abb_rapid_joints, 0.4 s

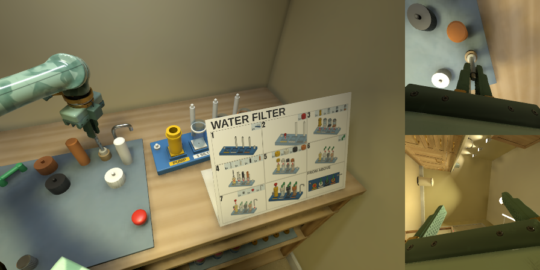R joints 5 21 -120 34 -64 108 -150, -191 -203 744, -79 54 29, 0 -47 88, 110. L joints 57 73 -55 95 109 -113 -29, 432 496 994, -1 14 -99, 100 8 0, 11. Torso joints 385. Base. Camera 127 27 1424, 67 23 -71, 33 -94 0
T_ROB_R: MoveAbsJ [5.3,21.4,-119.8,33.7,-63.9,108.4,-149.6], vmax, fine, tool0;
T_ROB_R: g_MoveTo 110.0;
T_ROB_L: MoveAbsJ [57.5,72.9,-55.3,94.9,109.4,-113.0,-29.4], vmax, fine, tool0;
T_ROB_L: g_MoveTo 11.0;
Set_torso [385.3];
Set_base [0.0,0.0,0.0];

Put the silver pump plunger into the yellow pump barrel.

T_ROB_R: MoveAbsJ [5.3,21.4,-119.8,33.6,-63.9,108.5,-149.7], vmax, fine, tool0;
T_ROB_L: MoveAbsJ [61.1,73.6,-54.9,95.8,114.1,-118.6,-26.5], vmax, fine, tool0;
T_ROB_L: g_MoveTo 6.5;
